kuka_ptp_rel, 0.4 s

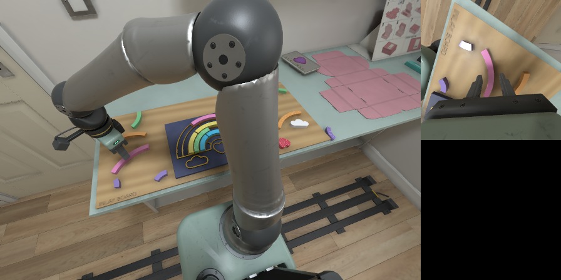R joints -7 18 47 108 -15 60 115, 354 323 862, 0 0 -100, 82 57 0, 38. Torso joints 332. Base. Head -17 55. Camera 1 129 1332, 55 -17 -82, -30 -96 0

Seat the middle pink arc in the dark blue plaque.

PTP_REL {A1 -1.60, A2 2.24, A3 -1.61, A4 2.27, A5 -2.16, A6 -3.95, A7 1.78}
